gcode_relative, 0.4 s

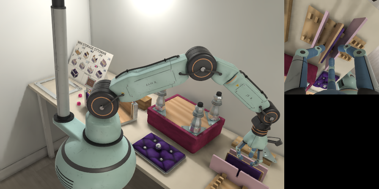R 405 -481 145, 0 0 -100, -100 4 0, 40, tips 0 -28 147, 24 14 147, -24 14 147. Base. Camera -518 -605 903, 66 55 -51, 66 -75 6

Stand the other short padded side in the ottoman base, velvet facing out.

G91 G1 X2.3 Y0.3 Z-38.5 A0.0 B0.0 C0.0 S40.5
